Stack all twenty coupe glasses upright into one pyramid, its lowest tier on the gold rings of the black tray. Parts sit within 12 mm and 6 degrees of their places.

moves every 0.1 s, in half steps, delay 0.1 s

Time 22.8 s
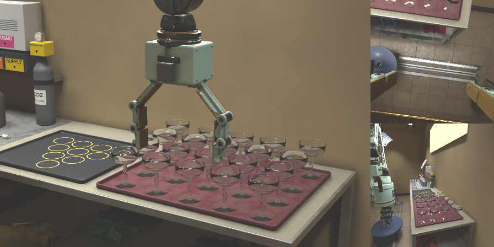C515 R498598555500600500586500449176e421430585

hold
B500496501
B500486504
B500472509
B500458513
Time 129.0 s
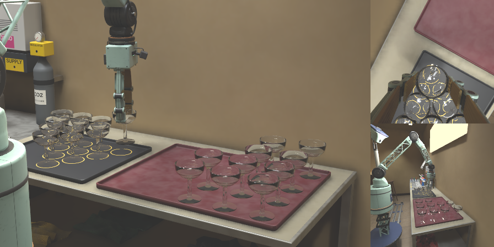C515 R449629758501600499483500401081e421447696

hold
hold
hold
hold
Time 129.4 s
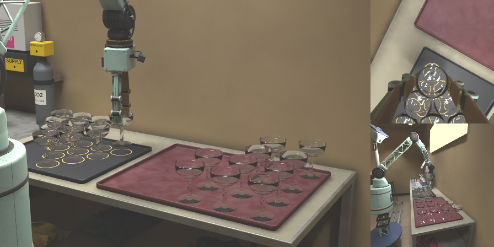C515 R447631758500600500483500401081e421448698

hold
R500514500
R500526500
R501532502
R503526500
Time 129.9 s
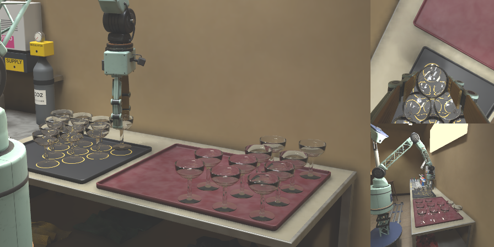C515 R447634758500600500483500401081e422450700

R502518499
R500514500500500500525
hold
hold
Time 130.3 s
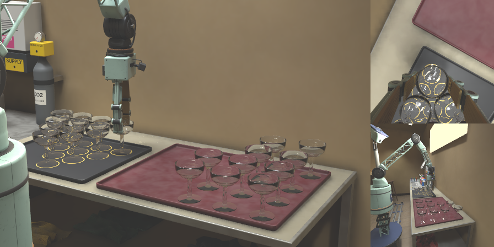C515 R448638758500600500483500401082e423453702

R500500500
hold
hold
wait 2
R500476500
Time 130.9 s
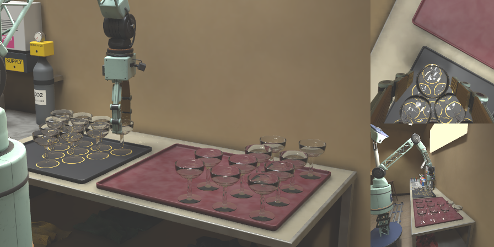C515 R448638758500600500483500401106e423453702

R502454496
R511440485500498500500
R523448472
R544456449500496500500
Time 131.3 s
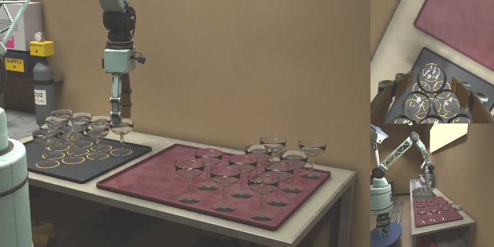C515 R448630757500600500483500401106e421447697

R559464431500494500500
R570476419498494501500
R573482416497494500500
R572488415497492500500
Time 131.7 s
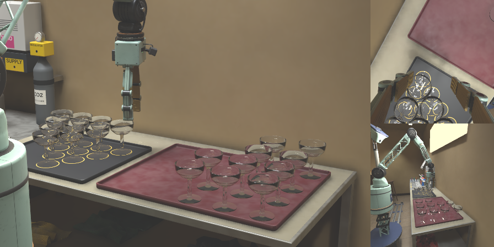C515 R460623745500600501487501401106e427440686

R573490416497492500500
R573492416497492500500
R575494415497492497500
R573498416497492497500
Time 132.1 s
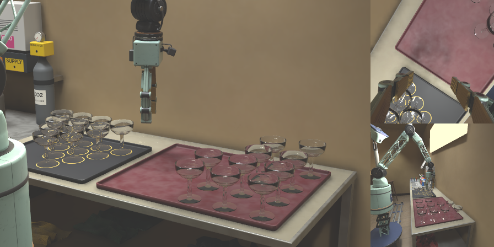C515 R475620728499600501493501400106e436437675

R573500416496492498500
R575500415496492498500
R575502415497490497500
R573504416497492497500
